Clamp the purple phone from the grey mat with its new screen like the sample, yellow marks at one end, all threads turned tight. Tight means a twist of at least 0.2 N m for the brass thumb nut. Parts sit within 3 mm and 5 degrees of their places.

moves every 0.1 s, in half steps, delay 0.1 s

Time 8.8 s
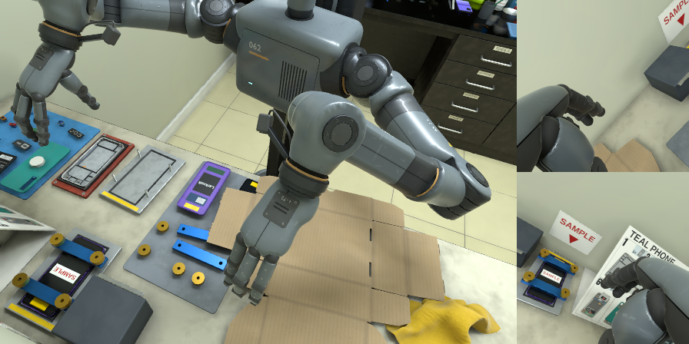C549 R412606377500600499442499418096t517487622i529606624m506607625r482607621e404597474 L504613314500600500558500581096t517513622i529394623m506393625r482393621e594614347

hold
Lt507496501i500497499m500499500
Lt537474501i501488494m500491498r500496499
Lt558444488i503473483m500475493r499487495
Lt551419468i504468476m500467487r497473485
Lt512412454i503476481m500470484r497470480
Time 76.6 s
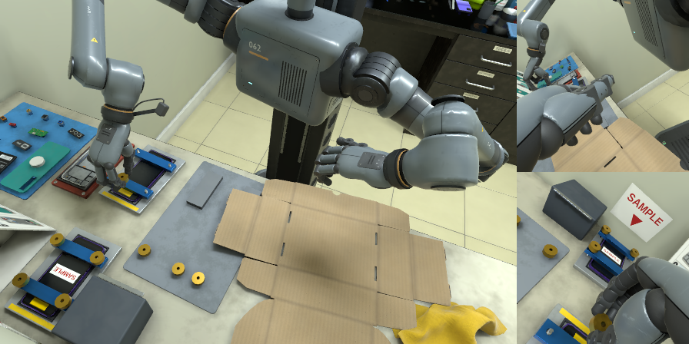C549 R422649380500600500460500408017t516529623i525562625m506564624r487541558e411570484 L550626362502597522587509452000t567405579i527419605m506415611r484421606e629628381

R439528555500498500500e501524566
R467534529
R490530507
R502516499
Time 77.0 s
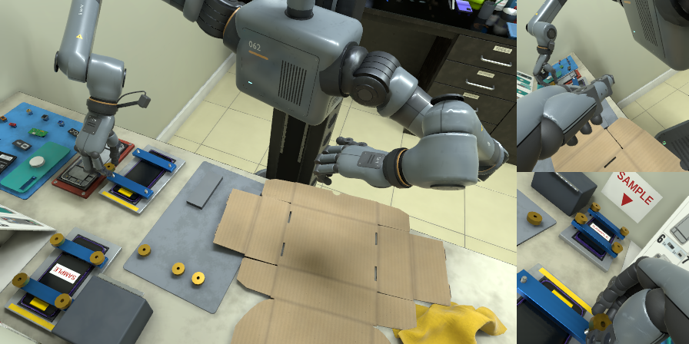C549 R414655388500600499461499408017t517529623i525562625m506563624r487542557e411574493 L550626362503597522587509452000t567405579i527419605m506415611r484421606e629628381

R502504499
hold
hold
R500502500502500499500
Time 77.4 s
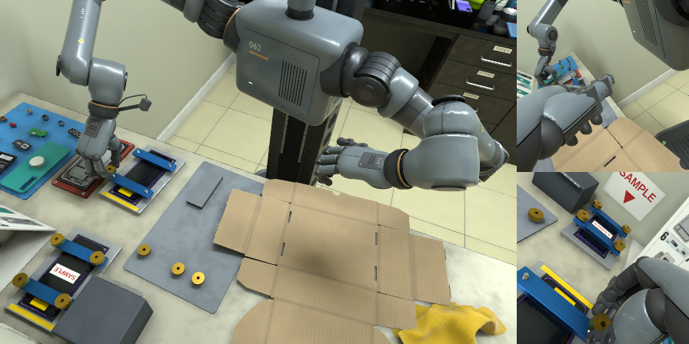C549 R414656388500600500461500408017t517529623i525562625m506563624r487542557e411574492 L550626362502597522587509452000t567405579i527419605m506415611r484421606e629628381

R502504499
R502506499
R500508500
R500508500
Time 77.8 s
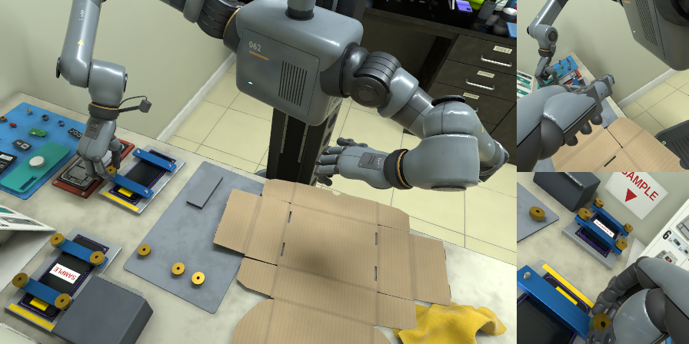C549 R414657388500600500461500408017t517529623i525562625m506563624r487542557e411574491 L550626362502597522587509452000t567405579i527419605m506415611r484421606e629628381

R500506500
R500504500
hold
hold
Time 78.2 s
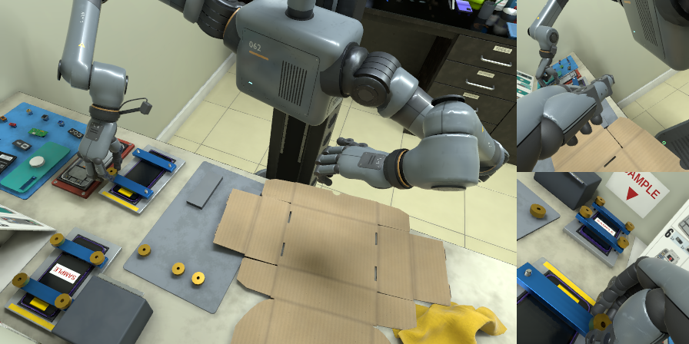C549 R414658388500600500461500408016t518529623i525561625m506563624r487542557e411575491 L550626362502597522587509452000t567405579i527419605m506415611r484421606e629628381

R500500500502534499500t502523492i499488496m500489496r500501499
R498500501500568500500t502521493i499489497m500490497
R497500500500584503500t502519494i499490497m500491497
R497500500501596502500
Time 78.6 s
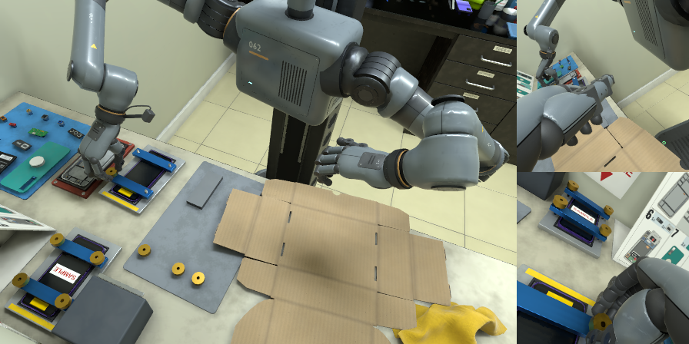C549 R414658388501600500434501425017t517529623i525562625m506564625r486543556e410573487 L550626362502597522587509452000t567405579i527419605m506415611r484421606e629628381

R497502500501606502500t502517495i499491497m500491497
R497502500501610502500t502516495m500492497
R497500500501610502500t502515495i499492497e514500398
R498500501503608500500m500493497
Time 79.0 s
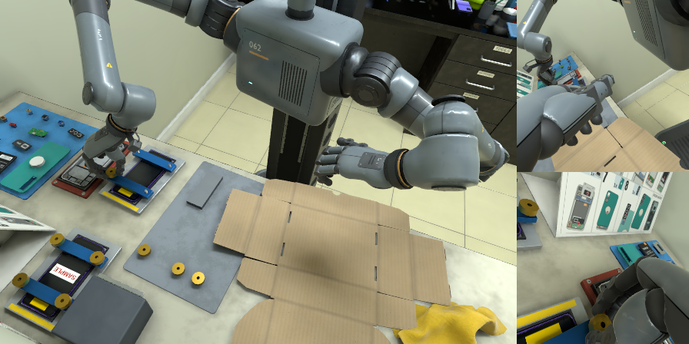C549 R414658387501600499400501495017t517529623i525562625m506563625r486543556e411572467 L550626362502597522587509452000t567405579i527419605m506415611r484421606e629628381

R498500501503608500500t502517495m500492497
R500500503501608502500t502520494i499490497m500491496
R500500503501608502500
R500500503500608500500
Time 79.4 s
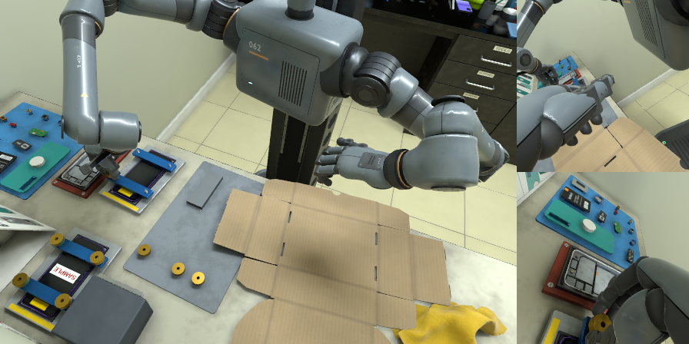C549 R413658388500600500429500570017t517529623i525562625m506563625r486543556e414576450 L550626362503597522587509452000t567405579i527419605m506415611r484421606e629628381

R500500503500608500500m500490496e503534473
R501500504500608500500
R501498504501608502500
R501500504500606500500
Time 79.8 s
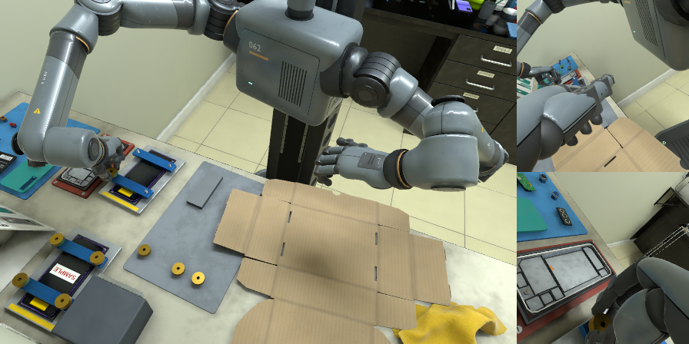C549 R413658388500600500504500600017t517529623i525562625m506563624r486543556e414584444 L550626362502597522587509452000t567405579i527419605m506415611r484421606e629628381

R502500503500606500500
R502498503500608500500e480516540
R502500503500608500500
R504500502500608500500
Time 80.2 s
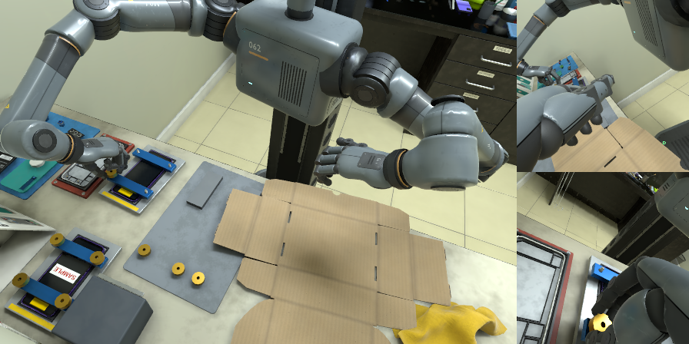C549 R413659389500600500576500565017t517529623i525562625m506563624r486543556e410590449 L550626362502597522587509452000t567405579i527419605m506415611r484421606e629628381

R503498500500608500500
R503498500500608500500
R503498500500608500500
R502500499500608500500
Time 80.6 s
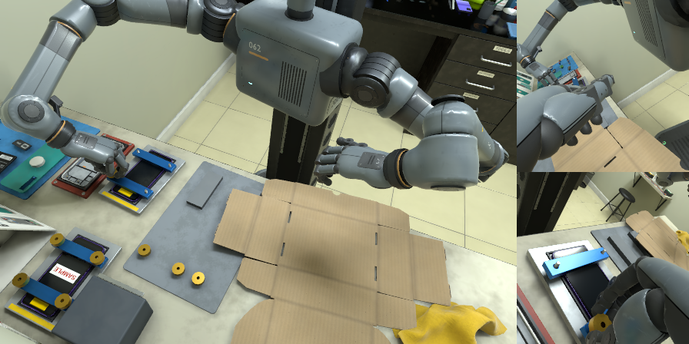C549 R413659389500600500599500489017t517529623i525561625m506563624r486543556e406590467 L550626362502597522587509452000t567405579i527419605m506415611r484421606e629628381

R502500499500610500500
R502500499501610502500
R500500500501602502500t501512497i500494498m500494498
R499500498498588501500t500502500i500499500m500499500e517468547
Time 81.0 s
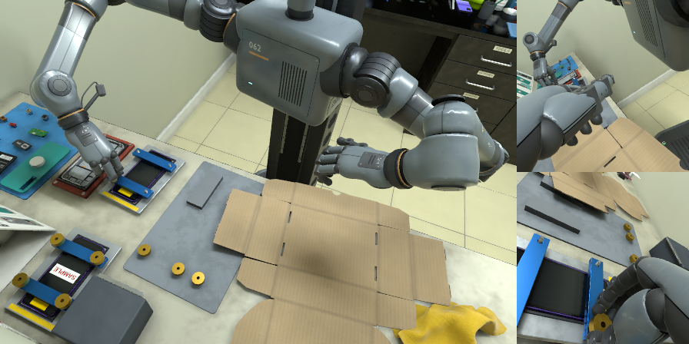C549 R414659389500600501559501419017t517529623i525562625m506563624r486543556e406586486 L550626362502597522587509452000t567405579i527419605m506415611r484421606e629628381

R499500498500578500500t500499500i500501500m500501500
R500500500500562500500t500499500i500502500m500501500
R500500500500532500500t501498500i500502500m500502500
Rt501498500i500503500m500502500
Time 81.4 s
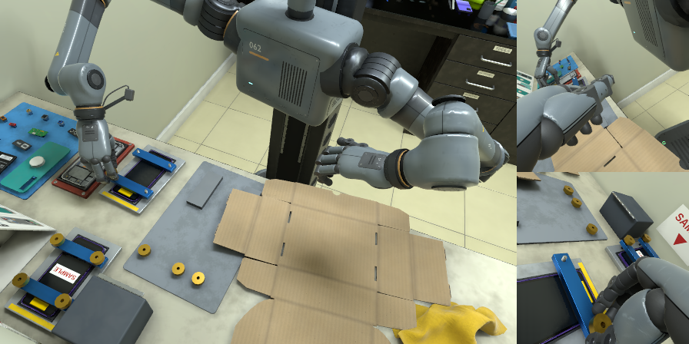C549 R414658388500600500510500401022t517527624i525564625m506566625r486543556e410579494 L550626362502597522587509452000t567405579i527419605m506415611r484421606e629628381

Rt500496500i501506500m500504500r500499503
R500500500t500498500r500498506
Rr500497507
R500500500500492500500r500498506
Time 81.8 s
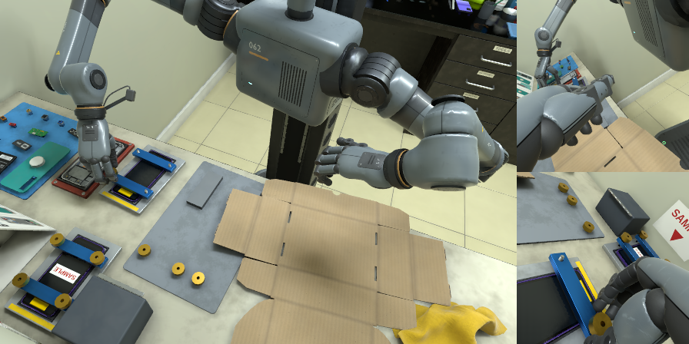C549 R414658389500600500510500400029t517524624i526569625m506570625r487541560e410579494 L550626362502597522587509452000t567405579i527419605m506415611r484421606e629628381

R498500501500466500500r500500505
R498500501500440500500
R497500502499428498500
R497500502499410498500r500500501
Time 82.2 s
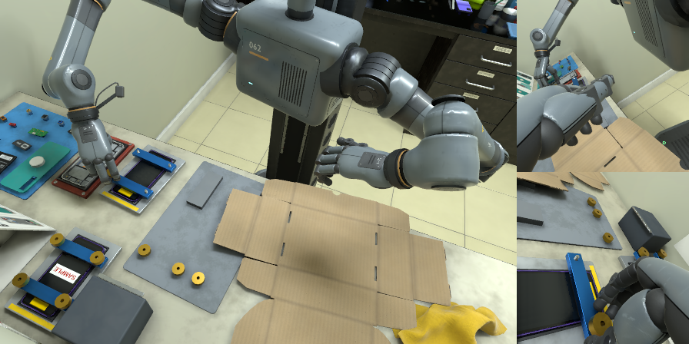C549 R414658389500600501540501408029t517524624i526570625m506570625r487540566e409582492 L550626362502597522587509452000t567405579i527419605m506415611r484421606e629628381

R498498501498392501500
R497498500497384500500
R497500500499382498500
R497502500500382500500
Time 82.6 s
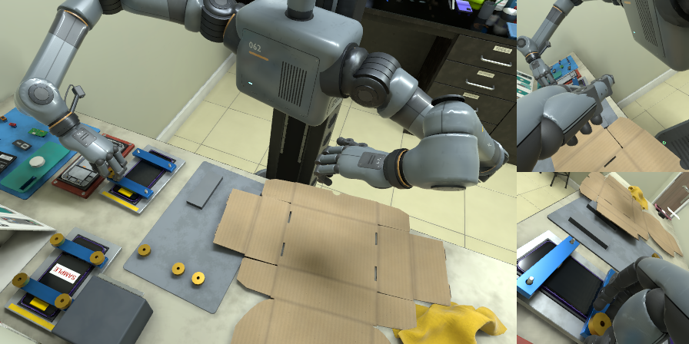C549 R413658389501600500597499476030t517524624i526570625m506570625r487540567e405590473 L550626362502597522587509452000t567405579i527419605m506415611r484421606e629628381

R497500500500382503500e513506396
R497500500500382503500
R499500498500382503500
R499500498501384502500
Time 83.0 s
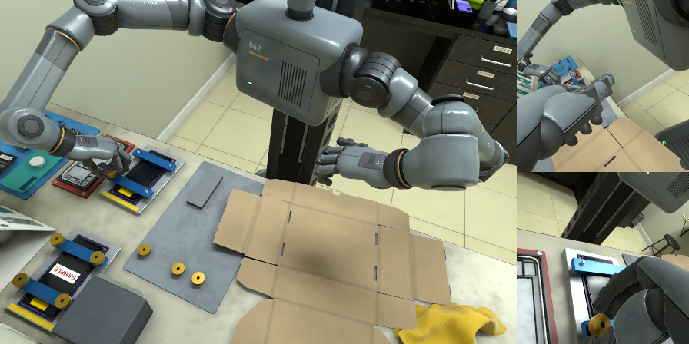C549 R413658389501600499586500551030t517524624i526570625m506570625r487540567e407591457 L550626362502597522587509452000t567405579i527419605m506415611r484421606e629628381

R496500498501384504500
R497500500501382504500e523468461
R499500498500380503500e521454475
R499500496500382503500
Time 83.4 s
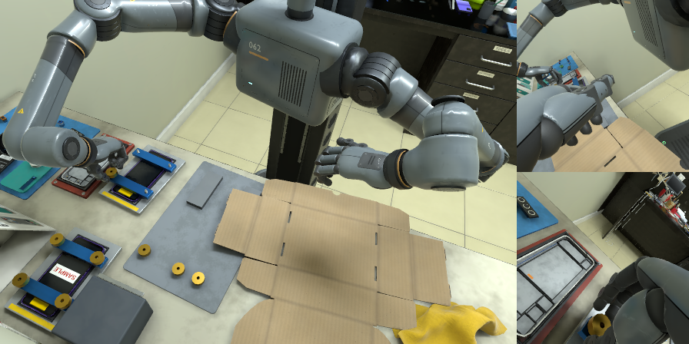C549 R413658389501600500515500599030t517524624i526570625m506570625r487540567e412588445 L550626362503597522587509452000t567405579i527419605m506415611r484421606e629628381

R499498498500382503500e509452509
R499498498498382501500
R499500498498384501500
R502500499500384500500
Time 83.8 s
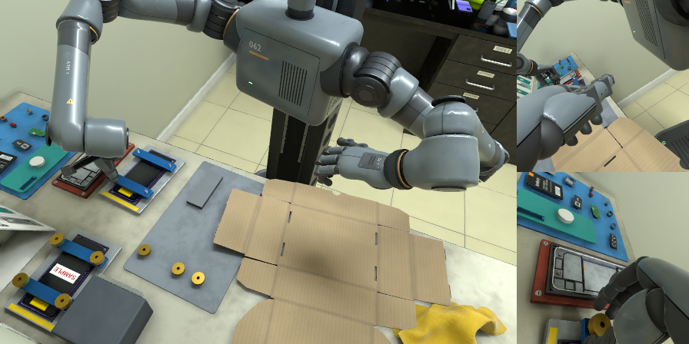C549 R413658388500600500432500573030t517524624i526570625m506570625r487540567e414578447 L550626362502597523587509452000t567405579i527419605m506415611r484421606e629628381

R502498499500384500500e489468570
R503498500499384498500
R504500502499384498500
R501500502499384498500e489496607
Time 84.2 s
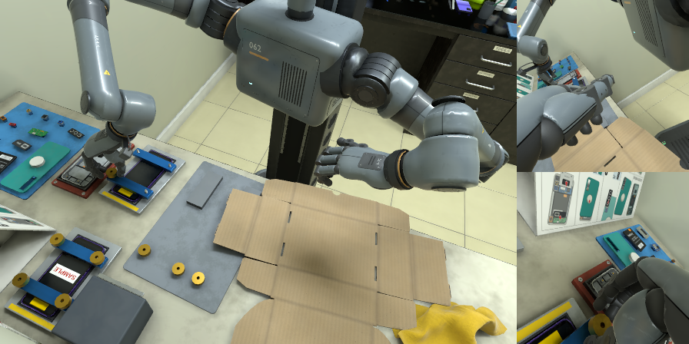C549 R414658387500600500400500493030t517524624i526570625m506570625r487540567e412572462 L550626362502597523587509452000t567405579i527419605m506415611r484421606e629628381

R501500502499386498500t500502500i500496500m500497500
R501500502499398498500t500505500i499494500m500494500
R500500503499414498500i499494500
R500500503499424498500t500504500i500495500m500494500
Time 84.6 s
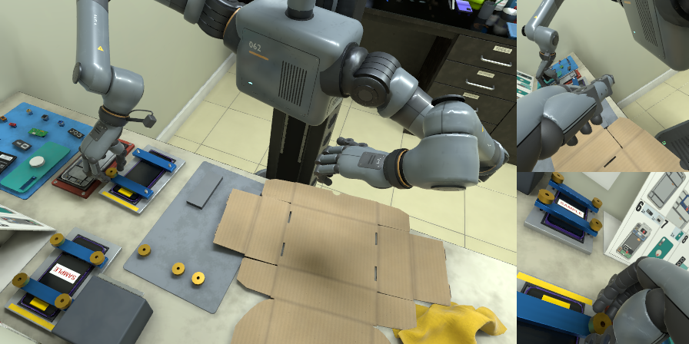C549 R414658388500600501437500423023t517527624i525566625m506566625r487540567e410573484 L550626362502597522587509452000t567405579i527419605m506415611r484421606e629628381

R497500502499454498500t500504500m500499499
R496500501499490498500t500506499i500495499m500495498r500500499
R497502500500528497500t500514496i499492497m500492496r500500497
R499502498500562497500t501520493i499489496m500489496
